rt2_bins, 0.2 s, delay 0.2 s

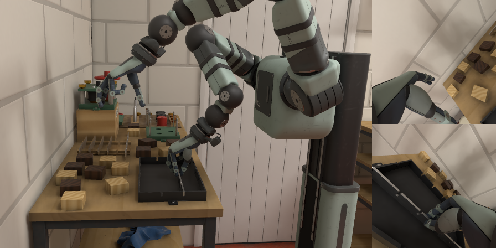R 384 33 29, 5 -2 -100, 99 -13 6, 2, tips 12 31 105, 19 44 106, 5 46 106, -8 36 47. L 540 157 254, 0 0 -100, -100 0 0, 81, tips 13 11 103, 20 -89 104, 6 -89 105, -8 -34 56. Base. Camera 489 1058 404, -12 -97 -22, -99 11 3

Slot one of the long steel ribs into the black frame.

0 134 116 143 128 128 130 227 128 125 129 128 132 129 128 131 128 128 128 128 128 128 128 128 128 128 0 128 128 128 128 128 128 128 128 128 128 128 128 128 128 128
